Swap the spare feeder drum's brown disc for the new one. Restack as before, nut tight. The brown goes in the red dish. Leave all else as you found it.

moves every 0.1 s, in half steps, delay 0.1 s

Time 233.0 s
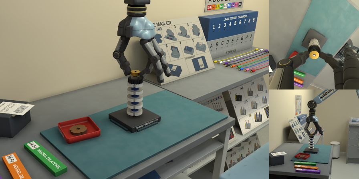C522 R504579478500600500593500464029t500473675i530602674m500526678r470595675e564446402

R500458500t500492500i500510494m500507499r500511495
R500436500t500488501i500516489m500511500r500516491
R500424500t500487500i500511492m500512500r500516490
R502426500t500487501i500506495m500512501r500514490
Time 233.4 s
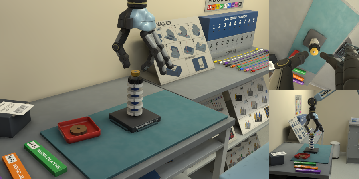C522 R504569478500600500593500464045t500465675i530613667m500533677r470608669e569444398

R500440500t500488500i500506495m500512500r500511492
R500458500t500488500i500509493m500512500r500508494
R500472500i500508493r500506496
R500486500r500504497
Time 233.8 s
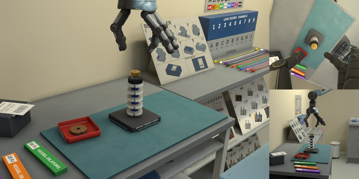C522 R504557478500600500593500464073t500451676i530622659m500547678r470622659e572442396

Ri500502498
R500500500i500505496
hold
Ri500503497
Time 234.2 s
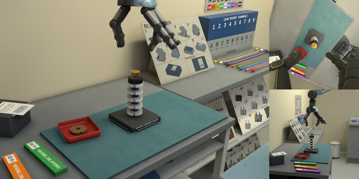C522 R504556478500600500593500464079t500448676i530623658m500550678r470625657e573442396

hold
hold
hold
hold
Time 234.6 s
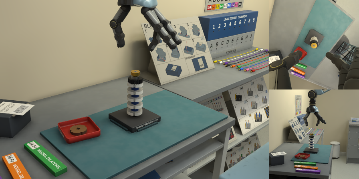C522 R504556478500600500593500464079t500448676i530625657m500550678r470625657e573442396

hold
hold
hold
hold
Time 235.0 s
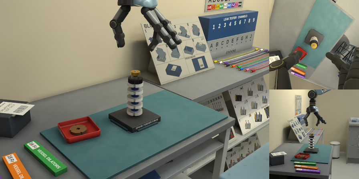C522 R504556478500600500593500464079t500448676i530625657m500550678r470625657e573442396

done
